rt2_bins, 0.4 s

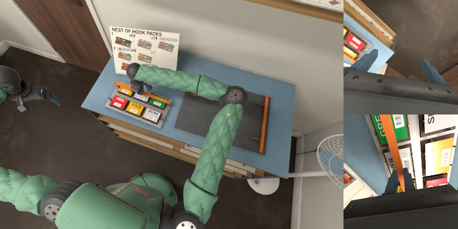R 704 114 71, 0 0 -100, -98 21 0, 15. L 445 470 291, 0 0 -100, -34 94 0, 110. Base. Camera 214 -148 1000, 37 5 -93, 17 -99 2

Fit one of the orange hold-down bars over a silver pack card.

0 127 127 128 128 128 128 229 128 128 128 128 128 128 0 128 128 128
